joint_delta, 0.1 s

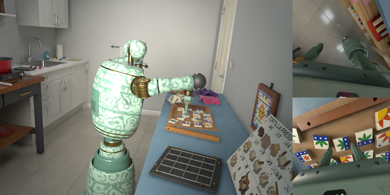R joints 116 30 -109 101 -107 91 -100, 505 -125 51, -1 0 -100, 64 77 -1, 59. L joints 121 86 -83 138 161 -135 106, 320 340 166, 0 0 -100, 0 -100 0, 110. Torso joints 246. Base. Camera -489 -1419 569, 44 86 -26, 90 -44 7

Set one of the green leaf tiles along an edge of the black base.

R481499495501486480512500 B500500500
